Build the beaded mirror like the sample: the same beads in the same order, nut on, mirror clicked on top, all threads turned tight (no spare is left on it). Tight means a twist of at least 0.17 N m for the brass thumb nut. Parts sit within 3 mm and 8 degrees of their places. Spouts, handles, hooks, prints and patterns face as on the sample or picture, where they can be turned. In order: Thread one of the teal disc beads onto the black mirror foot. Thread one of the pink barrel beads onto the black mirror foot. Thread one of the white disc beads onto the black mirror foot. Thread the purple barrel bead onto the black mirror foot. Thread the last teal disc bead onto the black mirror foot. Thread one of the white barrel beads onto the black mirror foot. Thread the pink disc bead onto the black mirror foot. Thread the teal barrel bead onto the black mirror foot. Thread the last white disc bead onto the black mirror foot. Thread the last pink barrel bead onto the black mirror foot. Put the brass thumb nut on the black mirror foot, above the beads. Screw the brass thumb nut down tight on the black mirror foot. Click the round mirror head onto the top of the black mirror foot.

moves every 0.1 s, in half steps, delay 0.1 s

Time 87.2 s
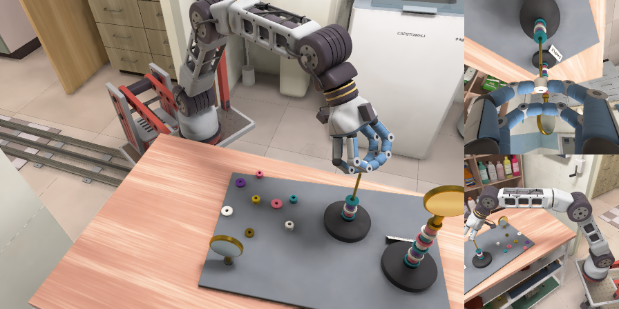C546 R559633359536579450581500559014t518484631i518515631m482507627r482494627e481596466

R500540500
R499554502
R498570499
R498578499
R499576502t500507497i500488494m500495498r500505498
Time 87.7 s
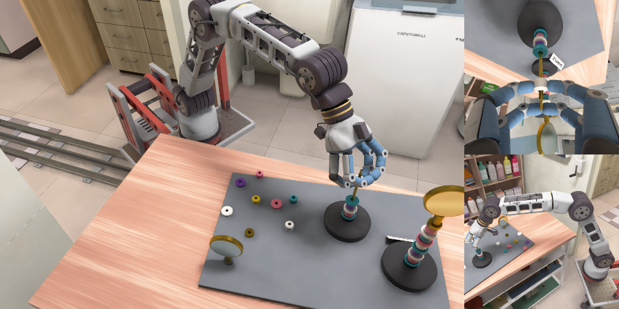C546 R559647359536579450581500559014t518484631i518515631m482507627r482494627e480596467

R500558500t500502499i500496498m500498499r500502499
R500536500t500499500i500500501m500501500r500499500
R500516500i500501500
Rt500499500m500501500r500499500
Rt500499500i500501500m500501500r500499500
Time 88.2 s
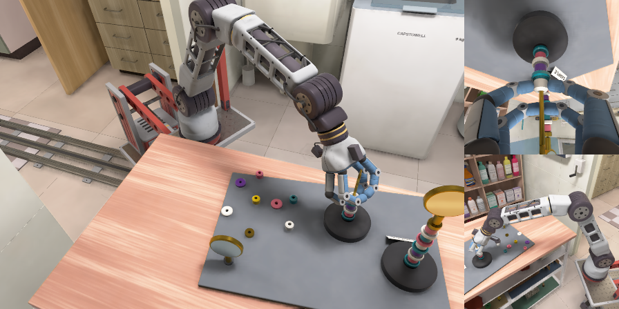C546 R558658360536579450581500559017t518483631i518516632m482508627r482493628e481596466

Rt500497500i500503500m500503500r500497500
Rt500493499i500507499m500509501r500490501
Rt500493500i500509499m500513502r500486502
Rt500497499i500505499m500511502r500488502
Rm500507502r500492502
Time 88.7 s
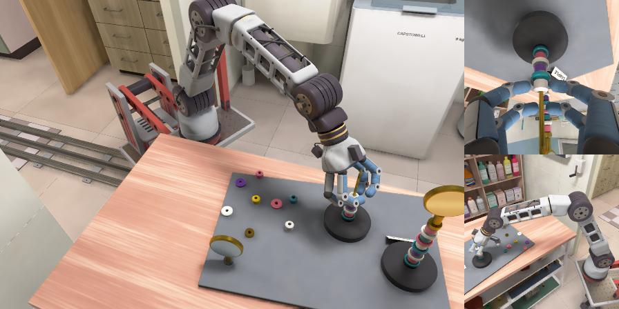C546 R558658360536579450581500559032t518475631i518523631m482518629r482482629e481596466

Rt500501500m500504501
R499500502i500499500m500502501
R491498511
R480494525t500499500i500501500m500502500r500498500
R462494543502502501500t500496500i500504500m500505500r500495500
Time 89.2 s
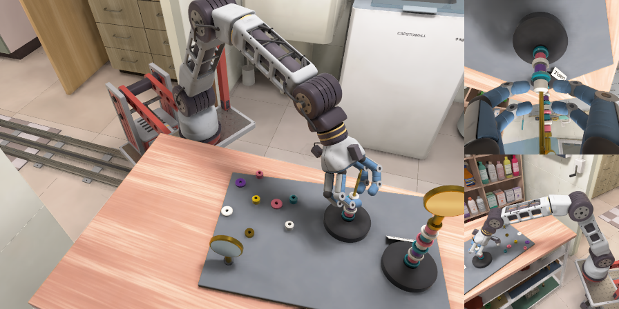C546 R557657361536579450581500559031t518476631i518524630m482523630r482477631e479595469

R444500553503502502500m500504500
R425520546510500506500r500497500
R412540529518498513500
R409552519521498515500
R408552517521500515500
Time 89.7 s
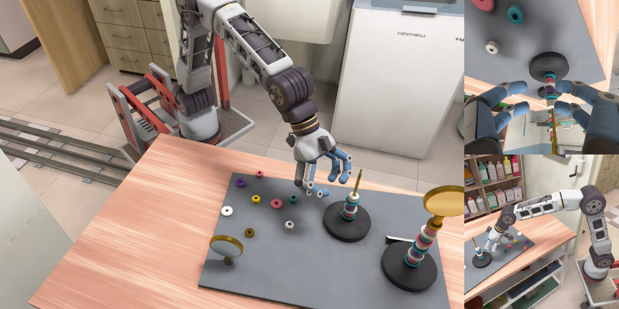C546 R539663371531585457581500559039t518472631i518527631m482527630r482473631e470589476

R413550515519500514500
R422546513518500513500
R442534511513500510500
R463524508509500508500
R482512503
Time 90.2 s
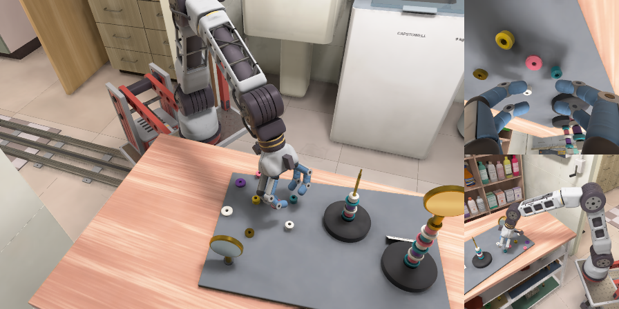C546 R519674375522593470581500559039t518472631i518527631m482527630r482473631e466589475

hold
hold
hold
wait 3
R498510499
R498520499
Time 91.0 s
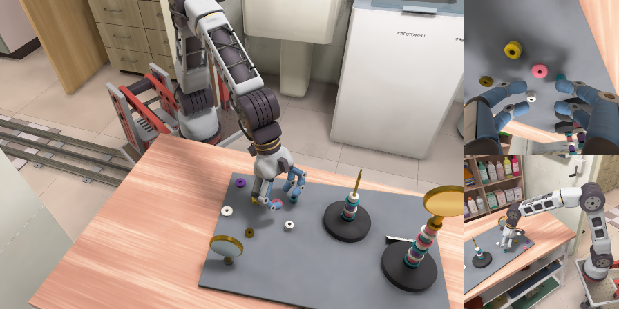C546 R518675376521594471581500559039t518472631i518527631m482527630r482473631e466589475

R498526499
R498526499500498500500t500504500i500498500m500498500r500502500
R498526499t500503500m500499500
R498522499t500504499i500496499m500496499r500504499
R500512500t500501500i500499500m500499500r500501500
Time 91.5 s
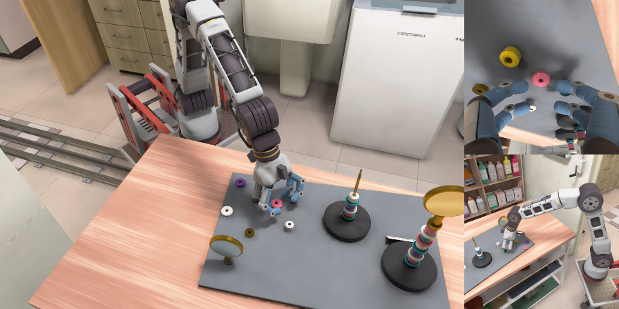C546 R518682375521594472580500560034t518475631i518526630m482526630r482474631e467590473

Rt500499500i500499500m500499500r500501500
R500500500t500502499i500494498m500495498r500506498
Rt500499500i500499500m500499500r500501500
Rt500503501i500497501m500496501r500503501
Rt500506501i500495501m500495501r500505501
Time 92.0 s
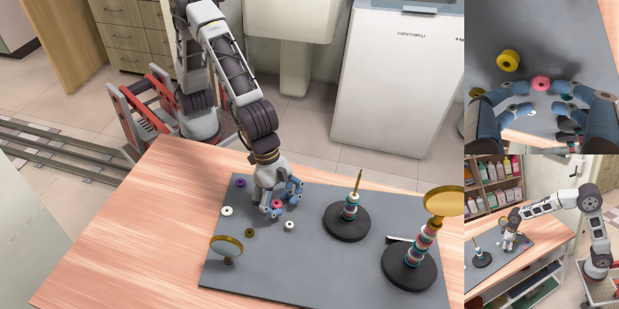C546 R518683375521594472580500560029t518476630i518522630m482522630r482478630e467590472

Rt500510500i500491500m500491500r500509500
Rt500509500i500495500m500495500r500505500
Rt500498499i500500499m500495500r500505500
Rt500500497i500496497m500499499r500502499
Rt500503496i500490495m500494497r500506497
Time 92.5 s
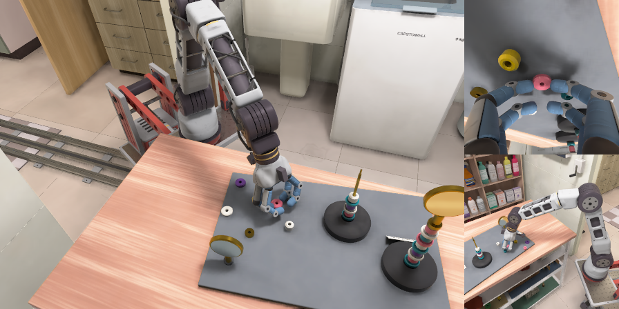C546 R517683375521594472580500560023t518481631i518520631m482514630r482486630e467590472

Rt500507496i500488495m500491495r500509495
hold
Rt500510496i500486494m500494497r500506497
hold
Rm500497499r500503499
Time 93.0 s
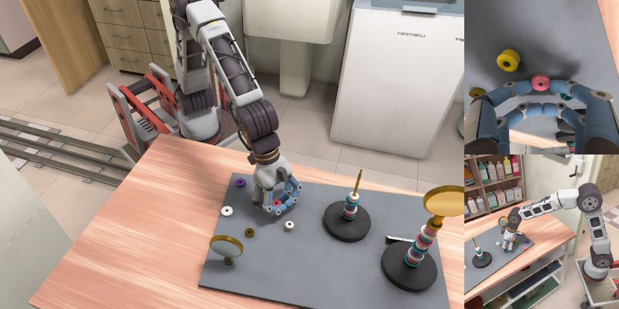C546 R517683375521594472580500560022t518480631i518519631m482507626r482494626e467590473

Rt500510495i500485493
hold
R500498500m500496498r500504498
R501484498e501482498
R501466498e501464498
R500454500e500454500
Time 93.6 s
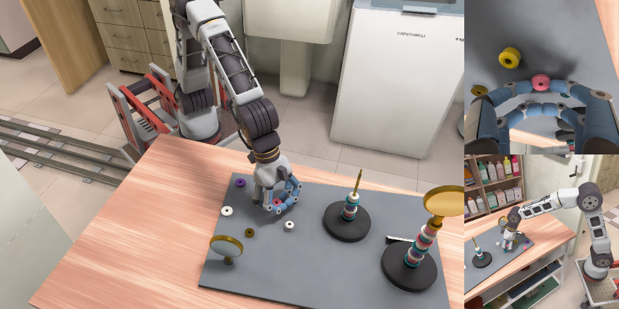C546 R518679375521594472580500560022t518480632i518519631m482506626r482494626e467587472

R499456502e500456500
R499464502e501458498
R500480500e501474498
hold
hold
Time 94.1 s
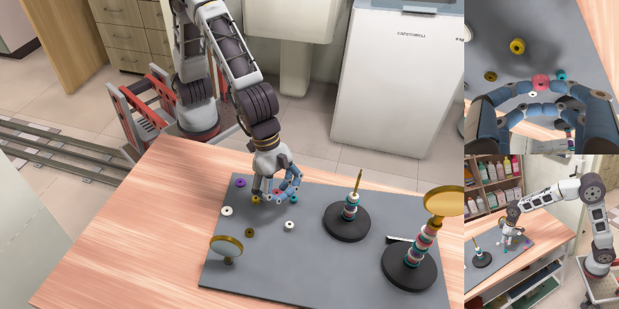C546 R518672375521594472580500560022t518480632i518519631m482506626r482494626e467578472

hold
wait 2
B505503500
B515508500
B523512500
B521511500
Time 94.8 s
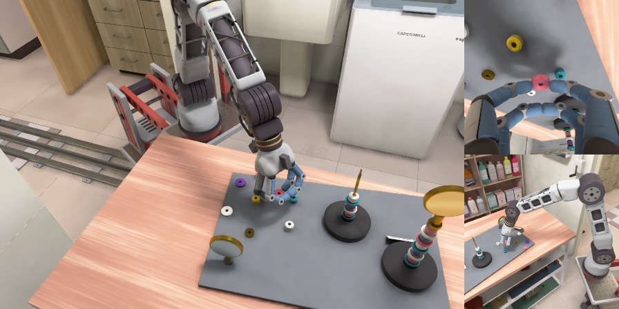C546 R521672374521594472580500560022t518480632i518519631m482506626r482494626e473579470

B511506500
hold
hold
hold
hold
